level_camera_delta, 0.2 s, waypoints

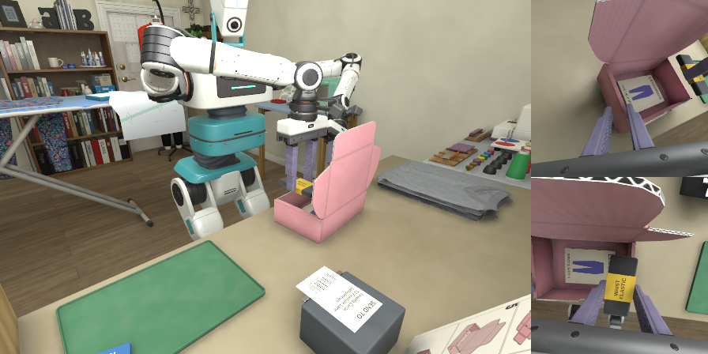R 88 304 659, 0 100 0, -76 -1 -65, 51. L 225 354 828, -10 74 -66, -76 -49 -43, 28. Base. Camera 1213, 0 40 92, 100 0 0

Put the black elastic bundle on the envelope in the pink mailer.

R549509535500493500488 L502507501502499499499
